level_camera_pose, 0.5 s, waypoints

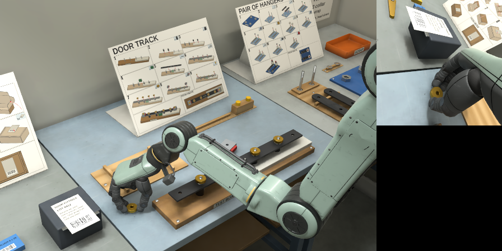R -120 942 961, 0 100 -1, -99 0 12, 23, tips 20 32 149, 31 74 150, 8 76 150, -13 49 80. Base. Camera 1812, 2 57 82, 100 -4 0
R470735490500600499401500512023t500500500i500500500m500500500r500500500 B500500500

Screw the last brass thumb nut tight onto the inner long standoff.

R473727492500600499401500510006t502519494i499492497m500490496r500500494
